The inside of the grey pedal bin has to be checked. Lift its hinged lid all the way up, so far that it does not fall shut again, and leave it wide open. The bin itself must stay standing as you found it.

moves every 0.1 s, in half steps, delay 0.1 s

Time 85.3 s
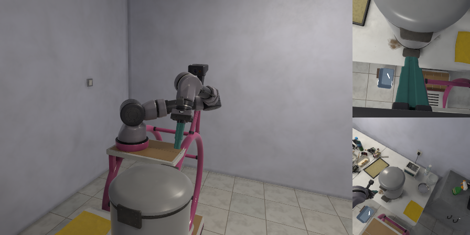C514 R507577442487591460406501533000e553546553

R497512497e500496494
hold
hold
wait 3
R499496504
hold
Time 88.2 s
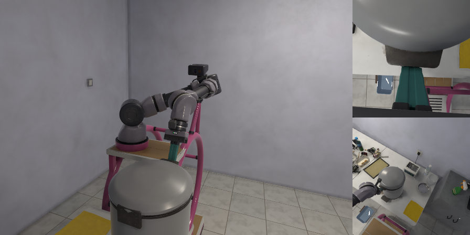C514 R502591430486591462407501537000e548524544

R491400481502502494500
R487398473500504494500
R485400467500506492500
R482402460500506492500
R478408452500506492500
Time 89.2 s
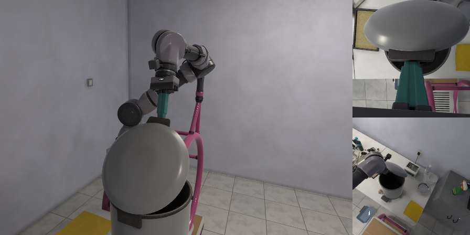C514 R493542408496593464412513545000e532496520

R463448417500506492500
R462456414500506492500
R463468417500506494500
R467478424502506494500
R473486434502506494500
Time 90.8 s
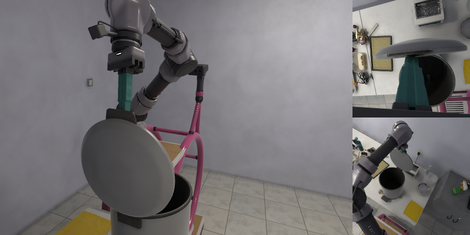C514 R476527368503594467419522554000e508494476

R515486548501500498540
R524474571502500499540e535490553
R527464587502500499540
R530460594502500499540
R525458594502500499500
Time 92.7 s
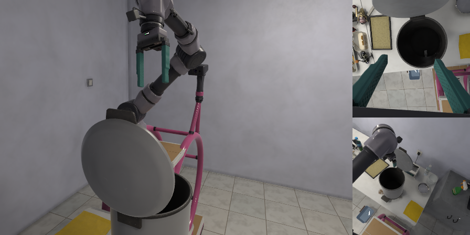C514 R488512405506595470419522555080e520486508

hold
hold
hold
hold
hold
hold
hold
R499496504
done
